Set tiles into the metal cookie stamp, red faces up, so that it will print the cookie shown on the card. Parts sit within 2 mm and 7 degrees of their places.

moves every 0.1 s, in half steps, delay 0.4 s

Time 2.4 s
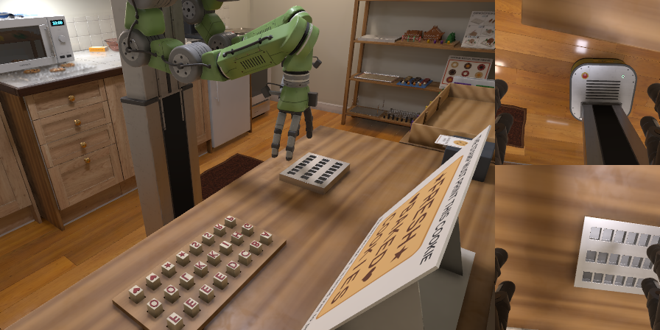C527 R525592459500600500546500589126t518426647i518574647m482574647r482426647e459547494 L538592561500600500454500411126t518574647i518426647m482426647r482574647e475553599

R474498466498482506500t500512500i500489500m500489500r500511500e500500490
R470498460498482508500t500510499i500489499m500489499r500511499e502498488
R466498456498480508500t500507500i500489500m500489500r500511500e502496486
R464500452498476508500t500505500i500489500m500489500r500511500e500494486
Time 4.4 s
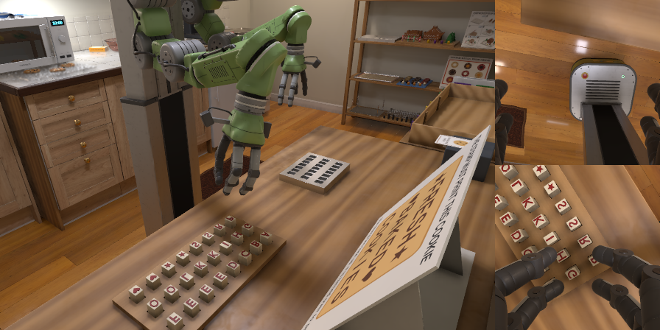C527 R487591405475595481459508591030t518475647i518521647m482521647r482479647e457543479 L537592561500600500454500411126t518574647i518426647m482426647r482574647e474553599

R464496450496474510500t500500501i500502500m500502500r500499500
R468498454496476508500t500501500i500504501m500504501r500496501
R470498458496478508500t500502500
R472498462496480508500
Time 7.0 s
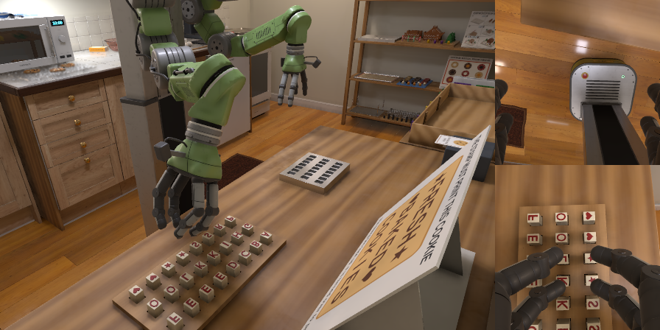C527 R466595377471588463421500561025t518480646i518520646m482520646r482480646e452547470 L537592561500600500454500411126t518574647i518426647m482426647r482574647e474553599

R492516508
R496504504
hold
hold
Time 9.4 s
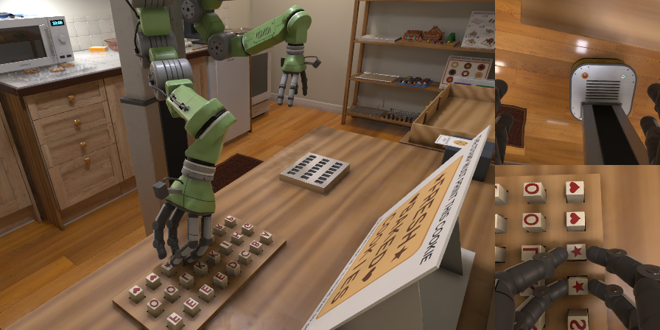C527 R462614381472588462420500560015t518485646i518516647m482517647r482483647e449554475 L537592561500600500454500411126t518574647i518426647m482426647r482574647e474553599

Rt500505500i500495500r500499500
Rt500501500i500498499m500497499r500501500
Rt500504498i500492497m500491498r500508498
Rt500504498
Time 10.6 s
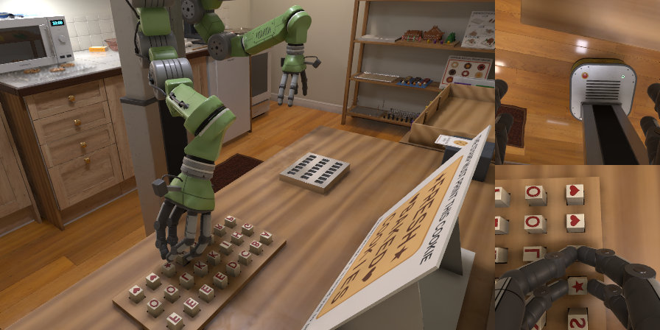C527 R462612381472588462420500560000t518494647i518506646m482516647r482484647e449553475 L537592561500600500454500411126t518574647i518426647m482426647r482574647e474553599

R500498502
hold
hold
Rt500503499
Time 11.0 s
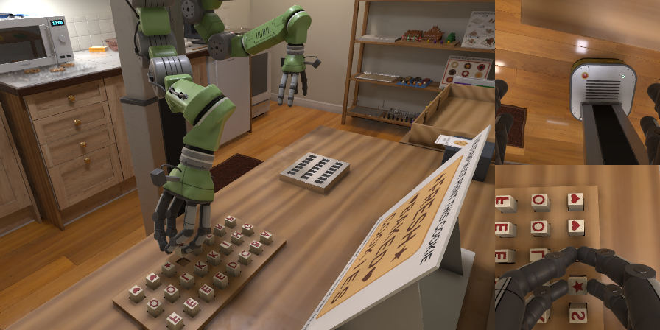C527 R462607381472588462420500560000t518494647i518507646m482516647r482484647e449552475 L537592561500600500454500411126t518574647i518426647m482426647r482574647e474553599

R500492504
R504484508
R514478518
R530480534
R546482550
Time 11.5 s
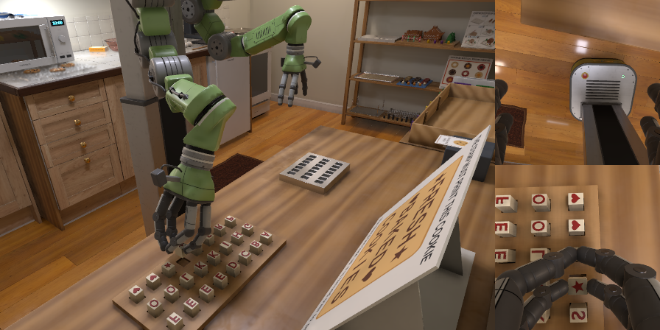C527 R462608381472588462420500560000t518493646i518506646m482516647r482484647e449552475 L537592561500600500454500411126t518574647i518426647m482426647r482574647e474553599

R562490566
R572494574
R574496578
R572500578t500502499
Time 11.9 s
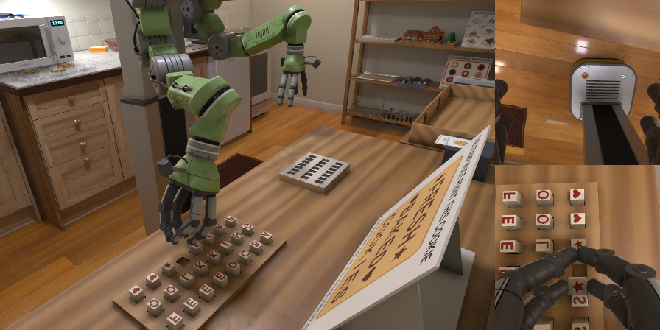C527 R466604385472588462420501560000t518493646i518506646m482516647r482484647e449551478 L537592560500600500454500411126t518574647i518426647m482426647r482574647e474553599

R572500576
R574500576
R574500576
R574498576
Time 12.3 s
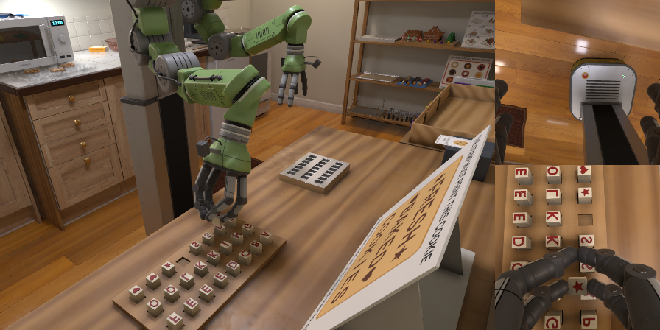C527 R481602400472588462420501560000t518493646i518506646m482516647r482484647e452552485 L537592561500600500454500411126t518574647i518426647m482426647r482574647e475553599

R574498578
R572500578
R572500576
R574498576
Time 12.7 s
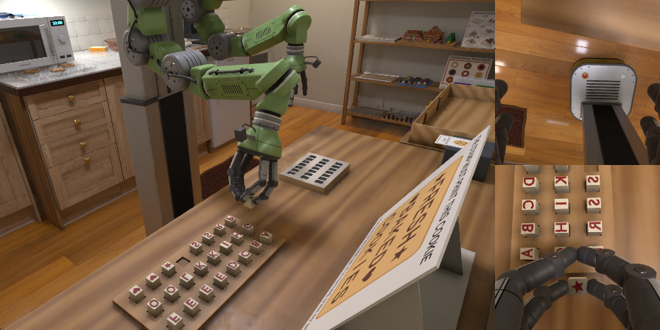C527 R497603416472588462420501560000t518493646i518506646m482516647r482484647e456551489 L537592561500600500454500411126t518574647i518426647m482426647r482574647e475553599

R574498576
R572498574
R572500574e552478514 Le500502500
R572498576
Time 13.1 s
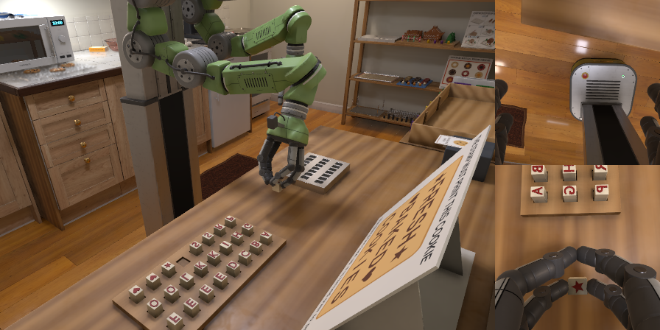C527 R514602432472588462420501560000t518493646i518506646m482516647r482484647e463550492 L537592561500600500454500411126t518574647i518426647m482426647r482574647e474553599

R572498576
R572500576
R574498576
R568500572
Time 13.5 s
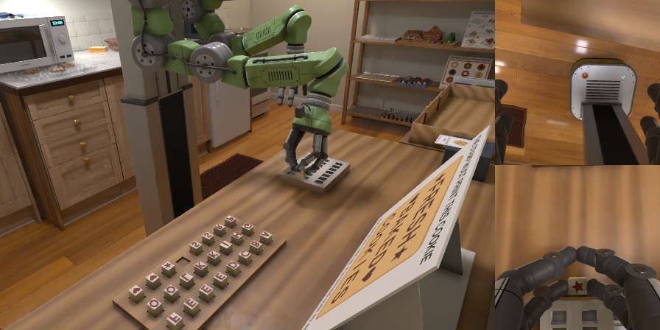C527 R530603448471588462420500560000t518493646i518506646m482516647r482484647e475547495 L537592561500600500453500411126t518574647i518426647m482426647r482574647e474553599

R560504564
R548510550i500497498
R534510534
R518508520
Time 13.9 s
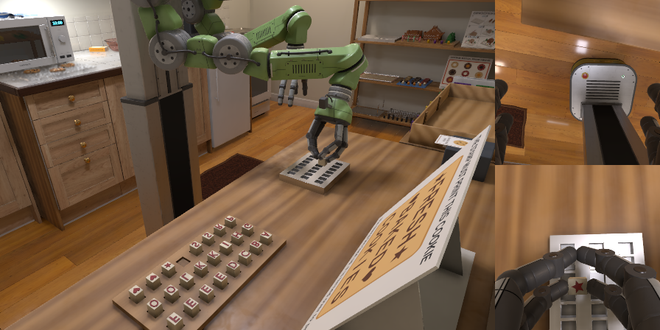C527 R547603465471588462420500560000t518493646i518506646m482516647r482484647e489542500 L537592561500600500453500411126t518574647i518426647m482426647r482574647e474553599

Ri500497499
hold
hold
hold
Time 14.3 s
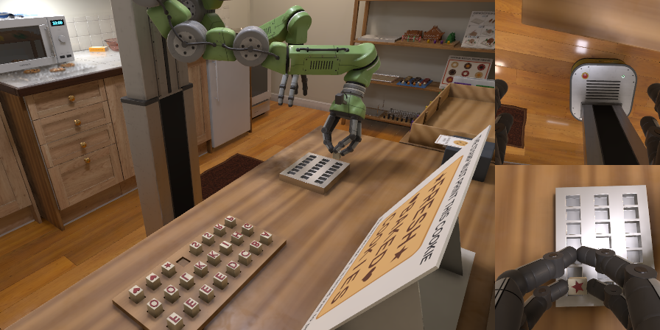C527 R558604476471588462420500561000t518493646i518506646m482516647r482484647e500539504 L537592561500600500453500411126t518574647i518426647m482426647r482574647e474553599

hold
R498500498
hold
hold
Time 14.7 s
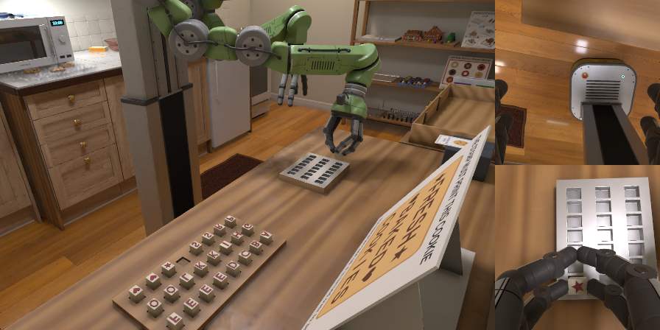C527 R559605477472588462420500560000t518493646i518507646m482516647r482484647e500539504 L537592561500600500454500411126t518574647i518426647m482426647r482574647e474553599

hold
R498504498t500503499
R500510498i500496499
R502514498
R500518500
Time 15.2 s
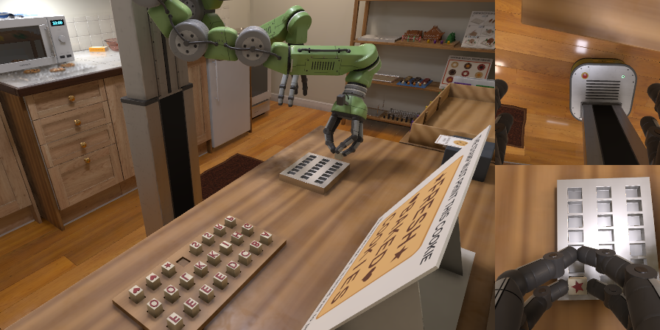C527 R559605477472588462420500560000t518493646i518507646m482516647r482484647e500539504 L537592561500600500454500411126t518574647i518426647m482426647r482574647e474553599

R498518500
R498514500i500496498
R496512500
R496510500
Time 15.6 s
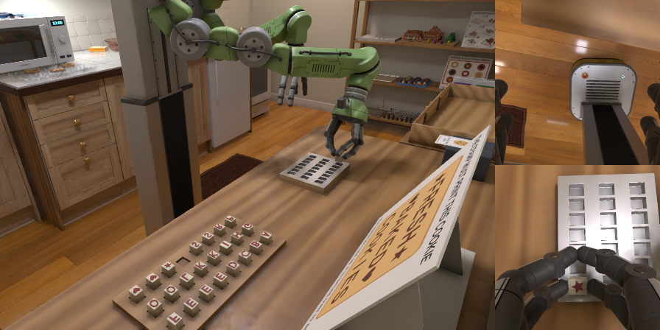C527 R560608477472588462420500560000t518494646i518507646m482516647r482484647e501540504 L537592561500600500454500411126t518574647i518426647m482426647r482574647e474553599

hold
R498500500t500502499
hold
hold
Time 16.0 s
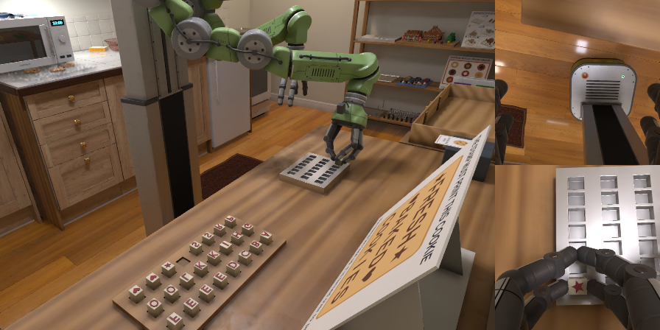C527 R560611477472588462420500560000t518494646i518506646m482516647r482484647e502541504 L537592561500600500454500411126t518574647i518426647m482426647r482574647e474553599

hold
Rt500501499i500498499m500495498r500505498
Rt500495500i500504500m500499499r500502499
Rt500489501i500512501m500502500r500498500
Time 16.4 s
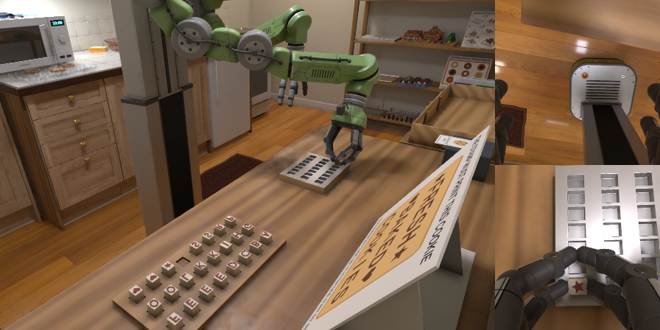C527 R560612477472588462420500560000t518493646i518506646m482516647r482484647e502541504 L537592561500600500454500411126t518574647i518426647m482426647r482574647e474553599

Rt500487501i500514501m500504500r500497500
Rr500497500
hold
Rt500499500i500501500
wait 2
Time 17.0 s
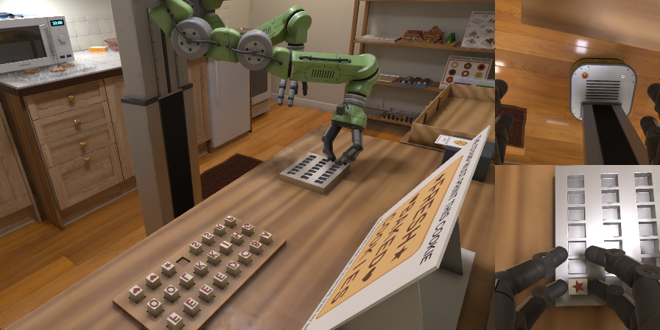C527 R560612477472588462420500560019t518482647i518517647m482518647r482482647e502542504 L537592561500600500454500411126t518574647i518426647m482426647r482574647e474553599

hold
R498488500i500501500
R496478498
R492472494
R488472488
R476476474
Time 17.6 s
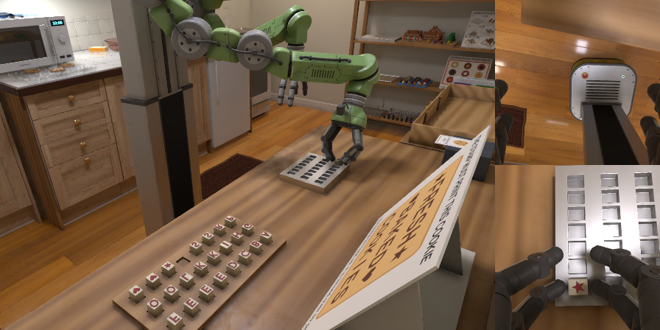C527 R560612477472588462420500560024t518479647i518520647m482520647r482480647e502542504 L537592561500600500454500411126t518574647i518426647m482426647r482574647e474553599

R460482458
R444490440
R436496428
R432500424
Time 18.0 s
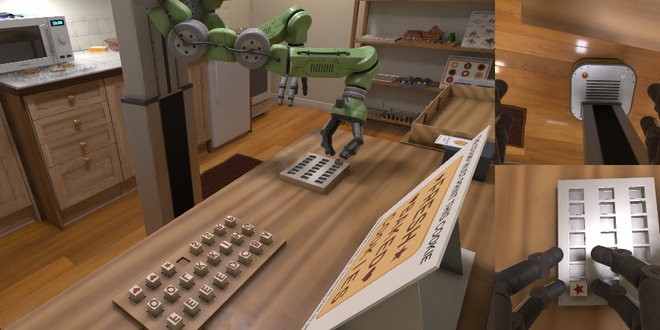C527 R559606475472588462420501560025t518479647i518521647m482520647r482480647e500540504 L537592561500600500454500411126t518574647i518426647m482426647r482574647e474553599

R432500422
R432500422
R432500424
R432498424
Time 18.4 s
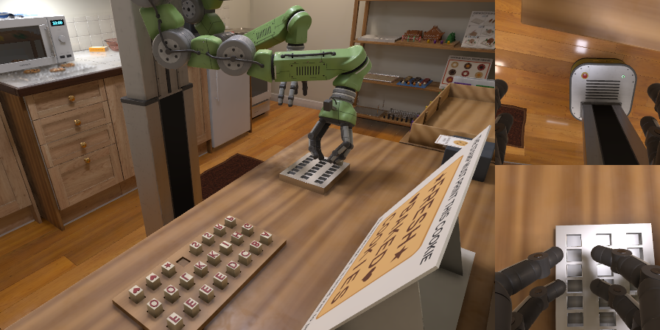C527 R547604462473589463420501560025t518479647i518521647m482520647r482480647e489544499 L537592561500600500454500411126t518574647i518426647m482426647r482574647e474553599

R432498426
R432500424
R434500424
R434500426
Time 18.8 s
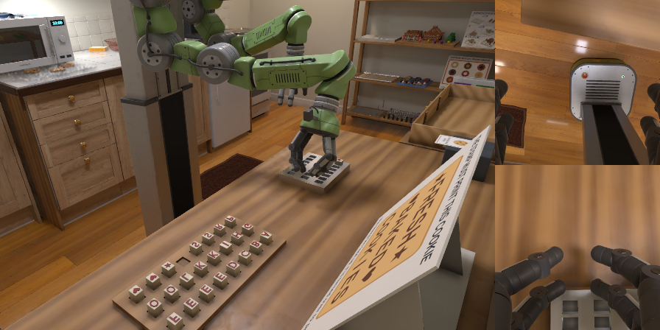C527 R532605445473589463420501560025t518479647i518521647m482520647r482480647e477548494 L537592561500600500454500411126t518574647i518426647m482426647r482574647e474553599

R434498426
R432498426
R432498424
R434502426
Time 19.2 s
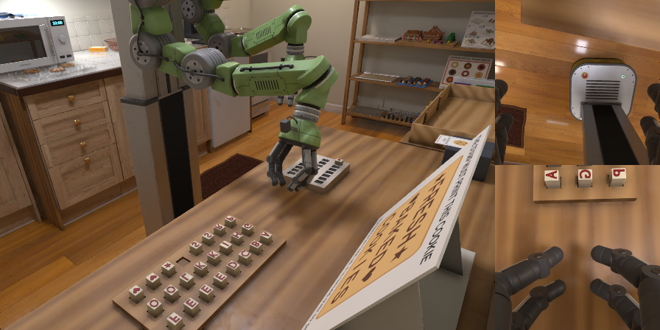C527 R517605428472589463420500560025t518479647i518521647m482520647r482480647e468551490 L537592561500600500454500411126t518574647i518426647m482426647r482574647e474553599

R434506426
R440510434
R448512444
R462514458
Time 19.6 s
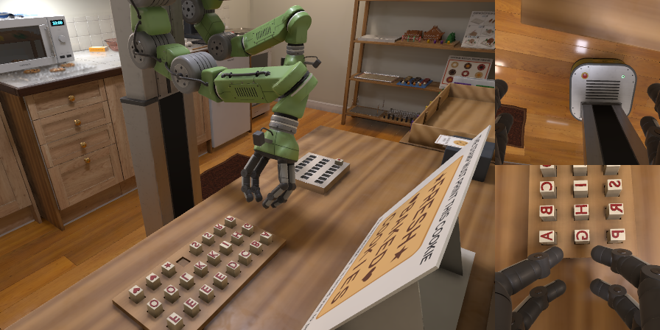C527 R503605412472589463420500560025t518479647i518521647m482520647r482480647e462552485 L537592561500600500454500411126t518574647i518426647m482426647r482574647e474553599

R474512472
R486506488
hold
hold
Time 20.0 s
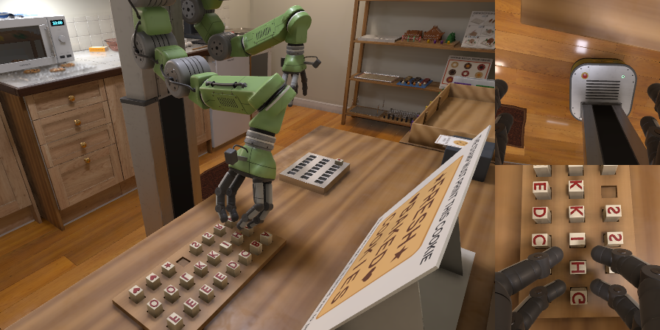C527 R490607398472589463420500560025t518479647i518521647m482520647r482480647e458554480 L537592561500600500454500411126t518574647i518426647m482426647r482574647e474553599

hold
hold
R500498504
hold
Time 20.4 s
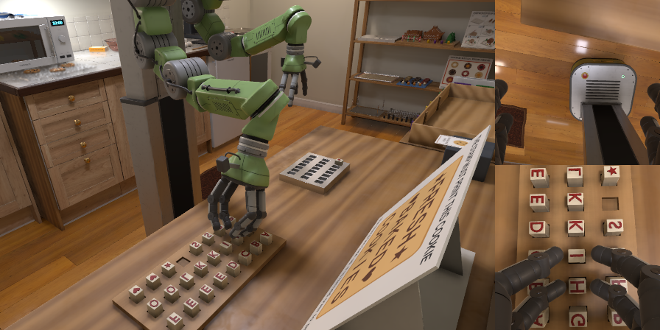C527 R488609395472588463420500560025t518479647i518521647m482520647r482480647e457554479 L537592561500600500454500411126t518574647i518426647m482426647r482574647e474553599

R500498504
hold
hold
hold
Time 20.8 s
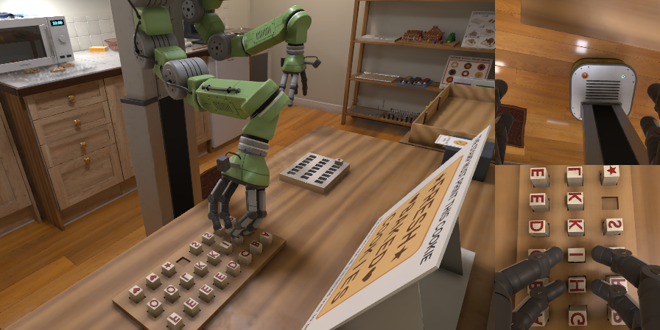C527 R488609395472588462420500560025t518479647i518521647m482520647r482480647e457554479 L537592561500600500454500411126t518574647i518426647m482426647r482574647e474553599

R500506502
R500516502
R500520502
R500516500t500504500i500496500m500497500r500503500
R500512502t500506500i500494500m500495500r500505500
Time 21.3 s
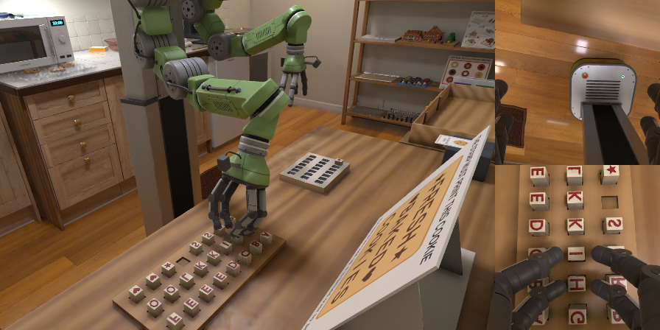C527 R488609395472588462420500560025t518479647i518521647m482520647r482480647e457554479 L537592561500600500454500411126t518574647i518426647m482426647r482574647e474553599

R498506502t500506500m500495500r500505500
Rt500506500i500494500m500495500r500505500
R498500502t500506500i500494500m500500499r500501500
Rt500506500i500494500m500500499
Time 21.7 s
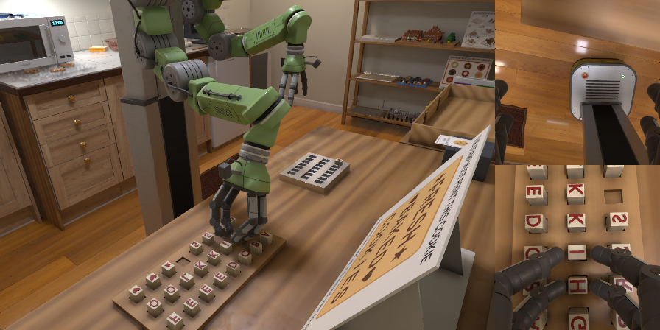C527 R488613395472588462420500560022t518481647i518519647m482519647r482481647e458556479 L537592561500600500454500411126t518574647i518426647m482426647r482574647e474553599

Rt500506499i500494499r500500499
Rt500506499i500494499
Rt500504500i500494500m500500501
Rt500502499i500496498m500495499r500507498
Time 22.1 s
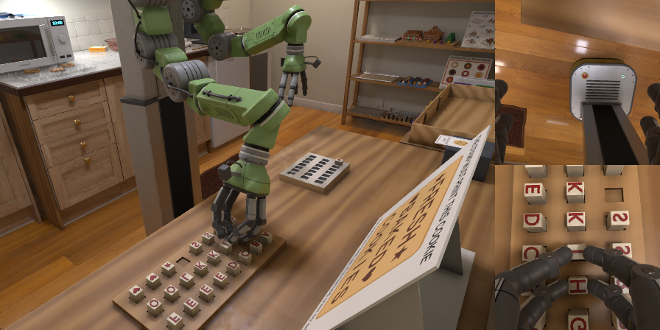C527 R488613395472588462420500560007t518489647i518512647m482517647r482483647e458556479 L537592561500600500454500411126t518574647i518426647m482426647r482574647e474553599

hold
Ri500496497m500495498
hold
R500494502
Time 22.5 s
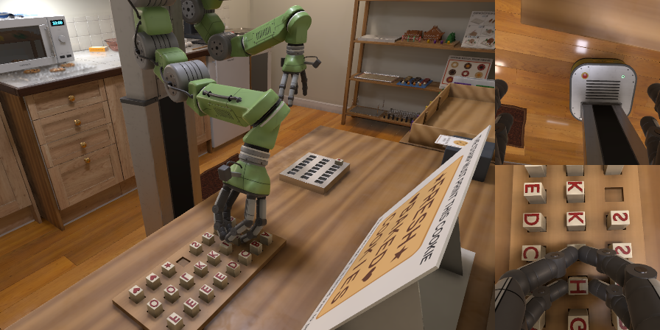C527 R488614395472588462420500560000t518494647i518508647m482518647r482483647e457556479 L537592561500600500454500411126t518574647i518426647m482426647r482574647e475553599

R500488502
R498482502
R498476502
R498474502
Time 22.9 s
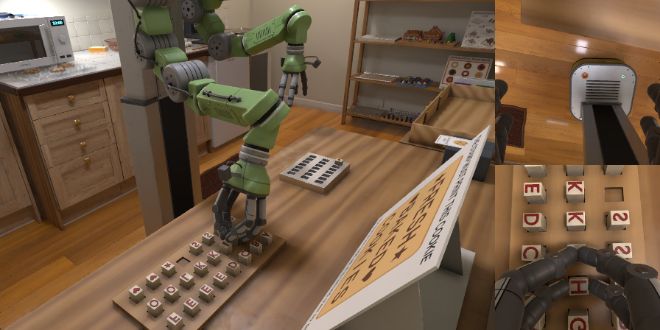C527 R488614395472588462420500560000t518494646i518507646m482517647r482485646e457556479 L537592561500600500454500411126t518574647i518426647m482426647r482574647e474553599

R500476500
R500486500
hold
R498498502
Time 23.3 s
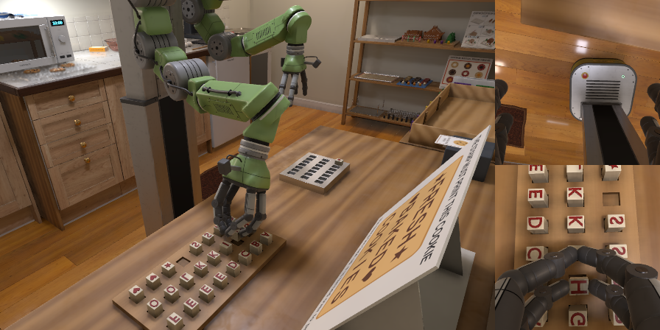C527 R488610395472588462420500560000t518494646i518507646m482517646r482485646e457555479 L537592561500600500454500411126t518574647i518426647m482426647r482574647e474553599

R498498502
hold
hold
R500496502
R502490506
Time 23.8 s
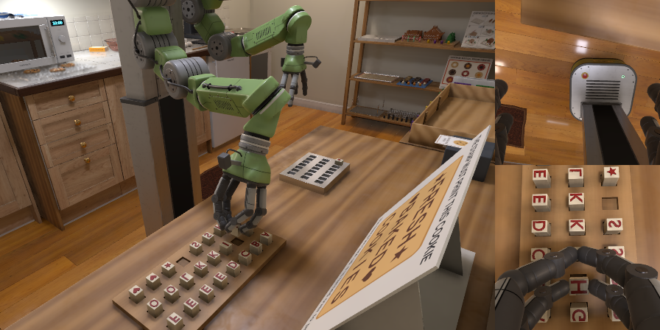C527 R488607395472588462420500560000t518494646i518507646m482517646r482485646e458554479 L537592561500600500454500411126t518574647i518426647m482426647r482574647e474553599

R508482512
R520480528
R534482544
R552486562
R564492576
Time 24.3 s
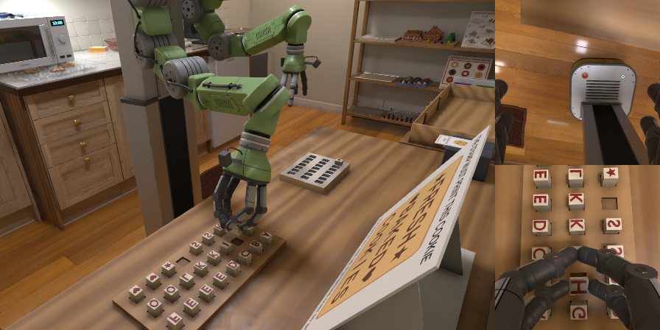C527 R489606396472588462420500560000t518494646i518507646m482517646r482485646e458554479 L537592561500600500454500411126t518574647i518426647m482426647r482574647e474553599

R568496584
R568500584
R568500582
R568500582
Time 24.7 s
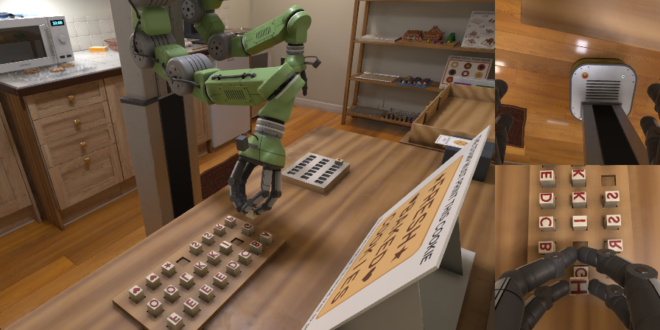C527 R498603406472588462420501560000t518494646i518507646m482517646r482485646e459553483 L537592561500600500454500411126t518574647i518426647m482426647r482574647e475553599

R568498582
R568498582
R568498582
R568500582
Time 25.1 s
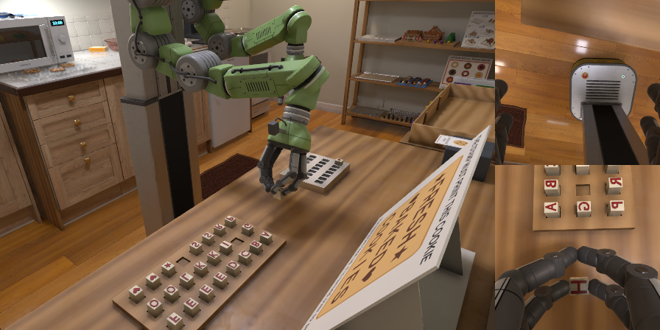C527 R514603424472588462420501560000t518494646i518507646m482517646r482485646e465552488 L537592561500600500454500411126t518574647i518426647m482426647r482574647e475553599

R568500582
R568498582
R568498582
R568498580
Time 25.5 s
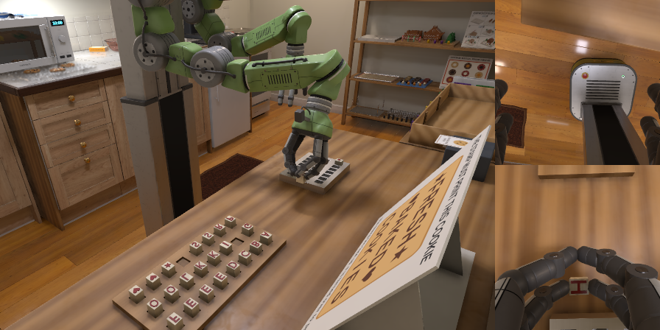C527 R529603442472588462420500560000t518494646i518507646m482517646r482485646e473550492 L537592561500600500454500411126t518574647i518426647m482426647r482574647e474553599

R560502572
R552508562
R538510546
R524508530
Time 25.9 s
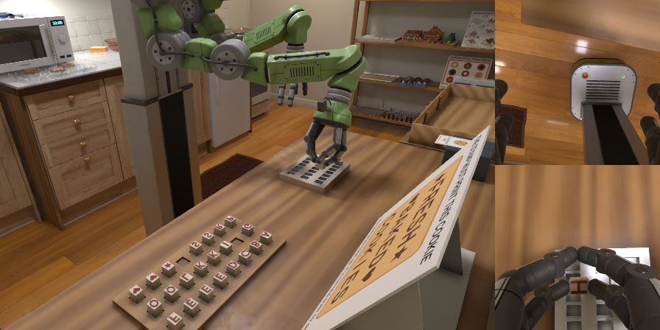C527 R545603460471588462420500560000t518494646i518507646m482517646r482485646e485546497 L537592561500600500454500411126t518574647i518426647m482426647r482574647e474553599

R510504514
hold
hold
hold
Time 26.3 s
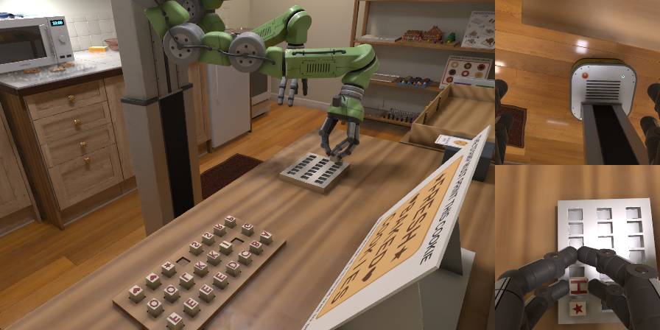C527 R556605472471588462420500560000t518494646i518507646m482517646r482485646e496543502 L537592561500600500453500411126t518574647i518426647m482426647r482574647e474553599

R498500500
hold
R498498498506500498500
R498498496510500494500
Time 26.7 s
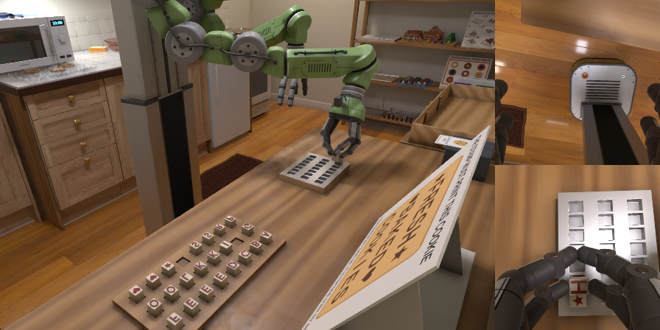C527 R557605473472588462420500560000t518494646i518507646m482517646r482485646e498542503 L537592561500600500454500411126t518574647i518426647m482426647r482574647e474553599

R498500496512500494500
R496500496512500494500
hold
hold
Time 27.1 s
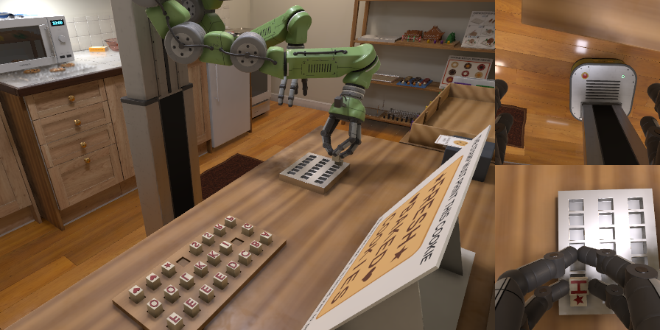C527 R557605473473590465420500560000t518494646i518507646m482517646r482485646e497543502 L537592561500600500454500411126t518574647i518426647m482426647r482574647e474553599

hold
hold
hold
R496498498
